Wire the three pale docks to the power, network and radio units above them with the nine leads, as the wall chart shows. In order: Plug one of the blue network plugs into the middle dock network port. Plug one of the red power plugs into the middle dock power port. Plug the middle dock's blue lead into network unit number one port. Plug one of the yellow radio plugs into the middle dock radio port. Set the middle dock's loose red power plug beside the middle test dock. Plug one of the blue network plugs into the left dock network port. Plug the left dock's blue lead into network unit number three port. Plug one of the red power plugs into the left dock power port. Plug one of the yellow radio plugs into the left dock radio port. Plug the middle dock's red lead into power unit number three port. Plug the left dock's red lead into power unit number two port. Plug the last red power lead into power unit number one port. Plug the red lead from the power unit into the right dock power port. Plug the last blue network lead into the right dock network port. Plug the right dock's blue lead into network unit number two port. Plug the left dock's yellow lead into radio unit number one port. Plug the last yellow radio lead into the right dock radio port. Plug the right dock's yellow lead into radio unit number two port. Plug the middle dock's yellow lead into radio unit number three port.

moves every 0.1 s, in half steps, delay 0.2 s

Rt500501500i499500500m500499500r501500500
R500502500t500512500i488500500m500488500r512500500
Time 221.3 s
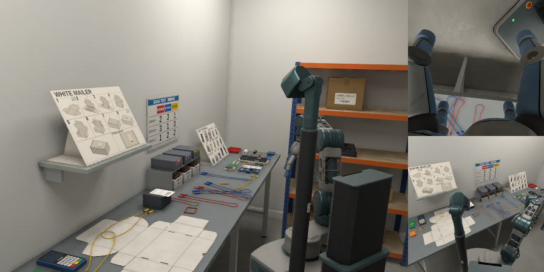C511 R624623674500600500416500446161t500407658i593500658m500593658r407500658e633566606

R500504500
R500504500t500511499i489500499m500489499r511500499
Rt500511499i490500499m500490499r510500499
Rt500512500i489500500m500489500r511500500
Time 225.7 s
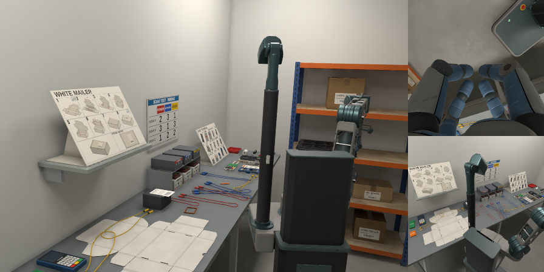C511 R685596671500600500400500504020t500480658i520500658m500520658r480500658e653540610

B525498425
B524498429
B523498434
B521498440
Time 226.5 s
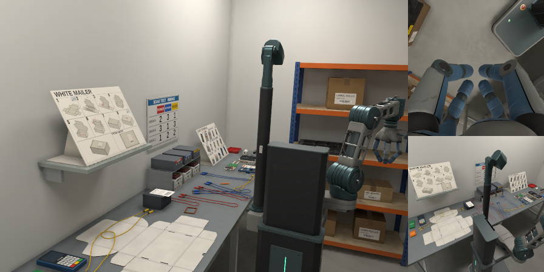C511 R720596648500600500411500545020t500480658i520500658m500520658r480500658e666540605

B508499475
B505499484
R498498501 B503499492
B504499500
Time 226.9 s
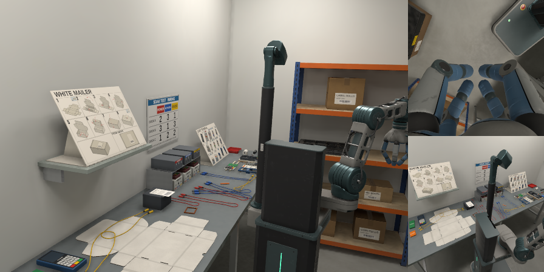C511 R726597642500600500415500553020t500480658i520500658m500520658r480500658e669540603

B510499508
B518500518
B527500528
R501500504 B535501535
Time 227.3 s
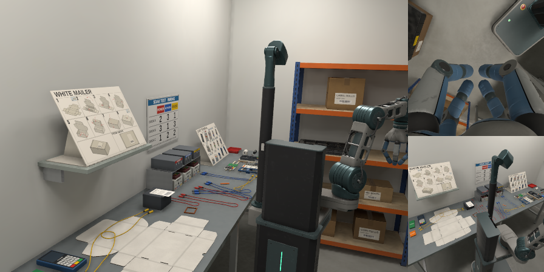C511 R728596645500600500415500553020t500480658i520500658m500520658r480500658e671540605

B543501541
B550502548
B555503553
B560503557
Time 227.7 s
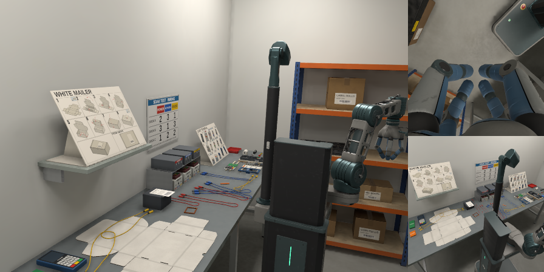C511 R731596671500600500410500544020t500480658i520500658m500520658r480500658e678540624

R500500503 B564504558
R500500503 B567504561
B569505562
B570505561
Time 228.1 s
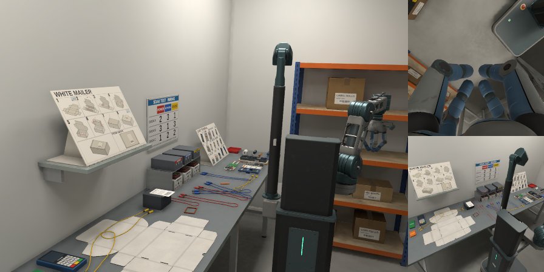C511 R731596715500600500404500528020t500480658i520500658m500520658r480500658e686540657

B569505560
B567505557
B565504554
B561504549
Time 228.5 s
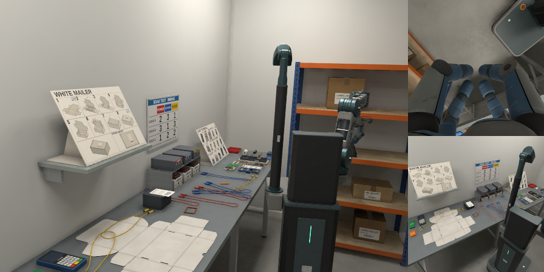C511 R722596763500600500400500510020t500480658i520500658m500520658r480500658e689540698

B556503546
B550503542
B544503536
B537502530
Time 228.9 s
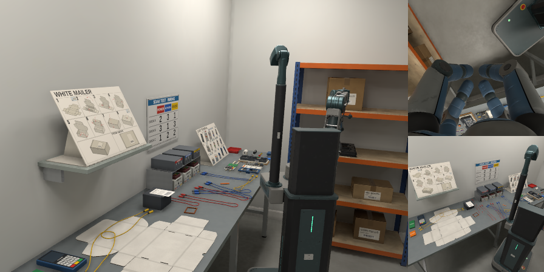C511 R708596802500600500400500494020t500480658i520500658m500520658r480500658e685540734

B529502521
R502500496 B521501515
B512501508
hold
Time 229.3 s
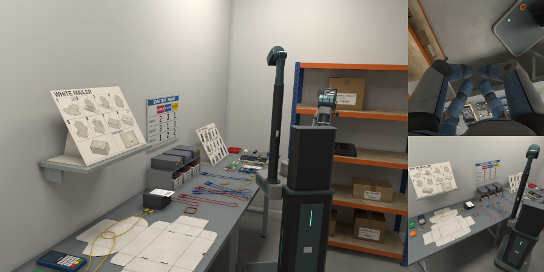C511 R697596824500600500401500485020t500480658i520500658m500520658r480500658e679540756

R502498496
R500498497
hold
hold
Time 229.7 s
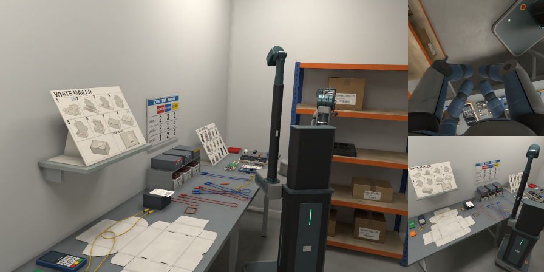C511 R697596825500600500401500485020t500480658i520500658m500520658r480500658e679540759

hold
hold
hold
hold
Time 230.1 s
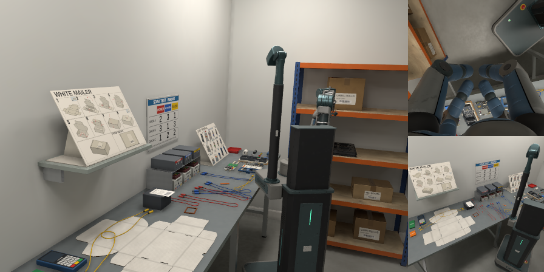C511 R696596825500600500401500484020t500480658i520500658m500520658r480500658e678540759

B500500500
R498500501
R492500506500498500500
R479502515
R466502524500496500500
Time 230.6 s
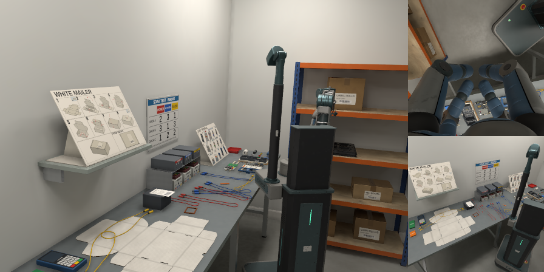C511 R696596826500600500401500484020t500480658i520500658m500520658r480500658e678540759

R453502531498492501500
R439502535500490503500
R424504541500490503500
R411504543498490501500
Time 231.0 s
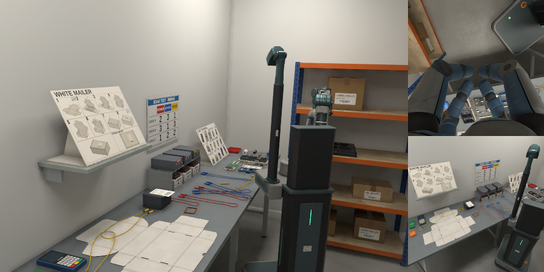C511 R688597831499600500402499480020t500480658i520500658m500520658r480500658e676540763

R398506543498488501500
R385508542498484501500e455498534
R372508537498482501500e446496531
R360508530500482500500e440496533
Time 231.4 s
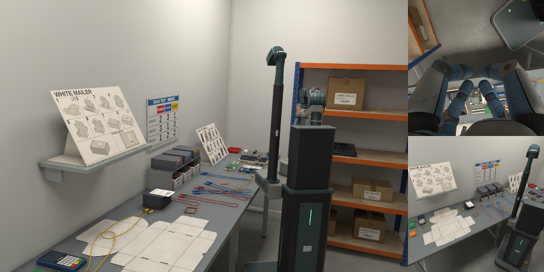C511 R668598840498600498404498472020t500480658i520500658m500520658r480500658e669539771

R354508522500482500500e436498531
R350508510499482498500e431496527
R345510499499480498500e427494522
R342512487499478498500e423496515
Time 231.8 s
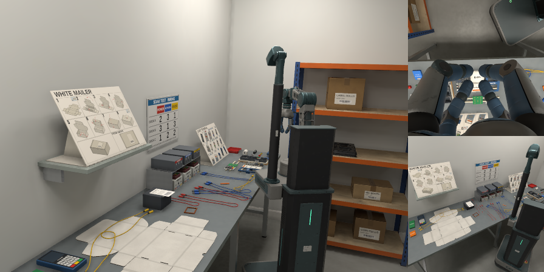C511 R638600846499600497409498459020t500480658i520500658m500520658r480500658e656539777

R344512473499480498500e423498508
R347512461499480498500e423498503
R354512449499480498500e426498496
R362512440500480497500e428498488
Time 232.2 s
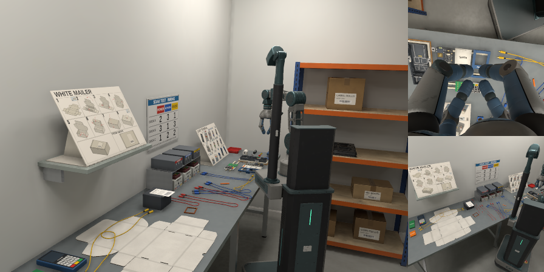C511 R604603842501600496416498446020t500480658i520500658m500520658r480500658e640538781

R371512432500480497500e431498482
R384510425500480497500e438498478
R396510422502480496500e443498474
R407510421502482496500e449498473
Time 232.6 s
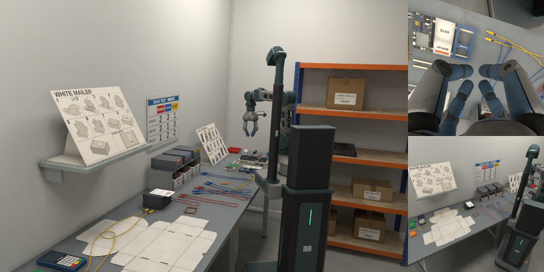C511 R576605829504600496425500434020t500480658i520500658m500520658r480500658e624537779

R420510422503484498500e455500471
R434510427502486499500e462500471
R444508432500486497500e466500473
R453506437500488497500e471500476
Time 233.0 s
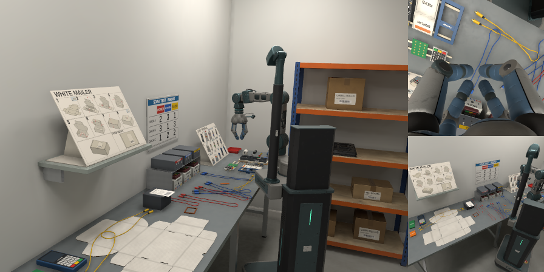C511 R557607812506600499434503425020t500480658i520500658m500520658r480500658e613537773

R462506446502490499500e478500479
R473504455502492499500e483500480
R481502467502494499500e487500485
R487502478502496499500
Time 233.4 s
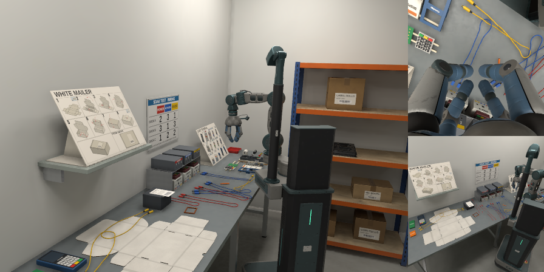C511 R548609799508600501440505420020t500480658i520500658m500520658r480500658e607537768

R494502487
hold
hold
hold
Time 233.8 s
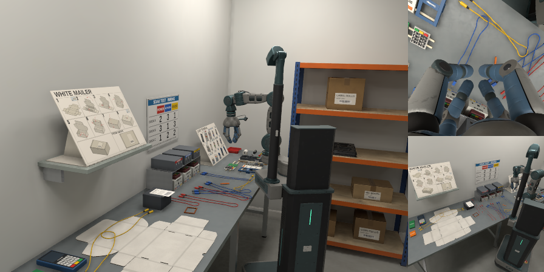C511 R545609795509600502442506419020t500480658i520500658m500520658r480500658e605537766

R483502493499508508500
R463506482498518518500
R453508475497522524500
R449510473497524527500
R447510474498526528500
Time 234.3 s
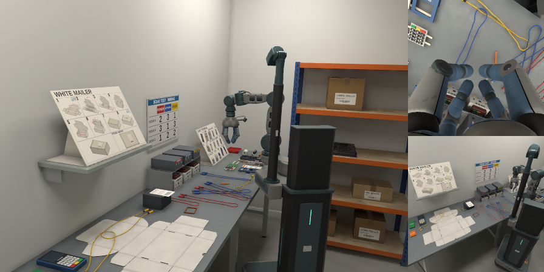C511 R541610794503600501437503422020t500480658i520500658m500520658r480500658e605537764

R447510474500526527500
R448510471501526526500
R448510471502526528500
R447510474505526528500
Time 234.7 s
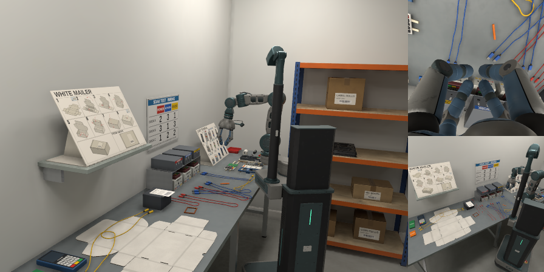C511 R530612788484599501425489435020t500480658i520500658m500520658r480500658e606537762

R449510473507524527500
R455508475506522523500
R465506481505518518500
R480502489
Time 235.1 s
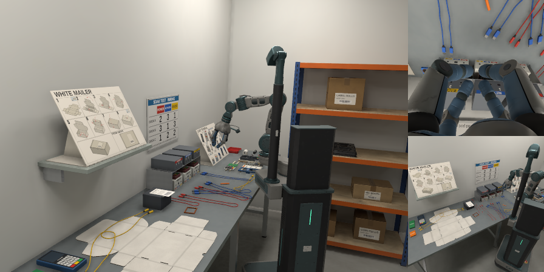C511 R518615782467594509417476449020t500480658i520500658m500520658r480500658e608538758

hold
hold
hold
R497520492500508500500t500499500i501500500m500501500r499500500
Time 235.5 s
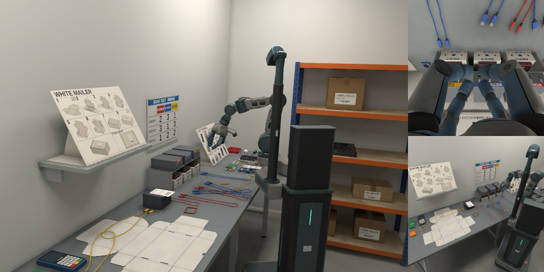C511 R513615780461591514416470455020t500480658i520500658m500520658r480500658e607538756

R496542483499514498500
R493566473499520496500t500499500
R493580466499526496500
R490596458497532495500
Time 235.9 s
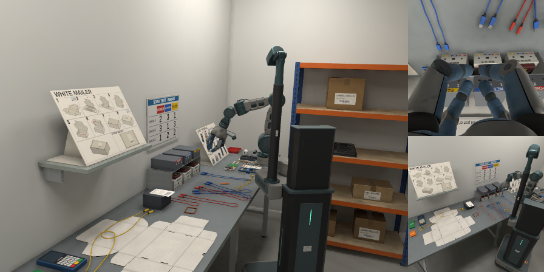C511 R512621777462591516413471461022t500480658i520500658m500520658r480500658e605538756

R490606455497536495500
R490602458497534495500
R492590461498530497500
R495570469498524497500
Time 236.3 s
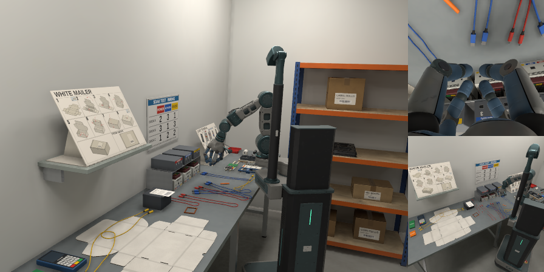C511 R510642769471593522405474484022t500479658i521500658m500521658r479500658e589537751

R497552478498516497500
R497528490497508500500
hold
R502500499
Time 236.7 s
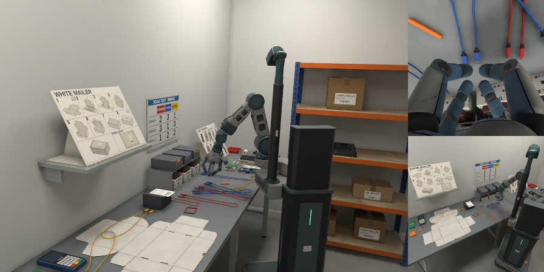C511 R509656763477594525403476499022t500479658i521500658m500521658r479500658e572540746

R502500499500500500500
hold
R500502500
R500518500500496500500
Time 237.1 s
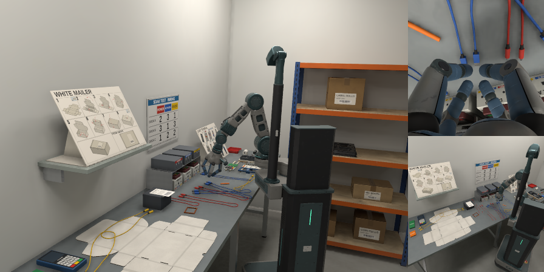C511 R509657763477594524403476500022t500479658i521500658m500521658r479500658e570540745

R500538500500492500500
R500550500500490500500
R502550499500490500500
R502542499
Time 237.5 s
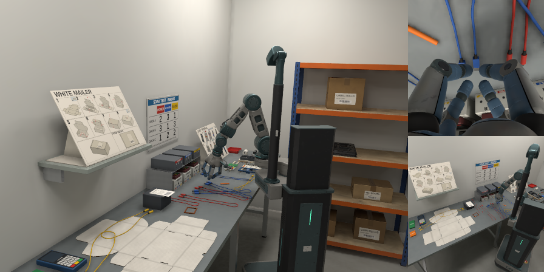C511 R509662763476594524403476496022t500479658i521500658m500521658r479500658e567541745

R502530499500496500500
R500522500
R500520500
R500512500
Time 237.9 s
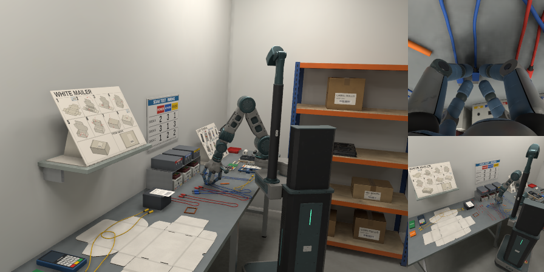C511 R509670763475594523403476492022t500479658i521500658m500521658r479500658e559545746

Rt500504500i496500500m500494499r506500499
hold
R500506500t500504501i496500501
Rt500503501i497500501m500495500r505500500
